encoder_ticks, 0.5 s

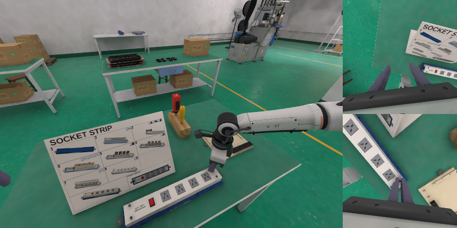R joints 94 56 -117 114 -97 68 4, 398 -264 863, 0 0 -100, 81 -58 0, 8. L joints 100 74 -74 119 105 -111 -102, 350 340 1108, 0 0 -100, 51 -86 0, 67. Torso joints 409. Base. Camera 154 -21 1391, 77 -19 -61, -24 -97 0
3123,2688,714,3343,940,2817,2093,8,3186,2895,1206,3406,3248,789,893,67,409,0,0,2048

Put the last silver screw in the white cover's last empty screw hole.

3122,2689,713,3344,939,2816,2094,19,3186,2895,1206,3406,3248,789,893,67,409,0,0,2048
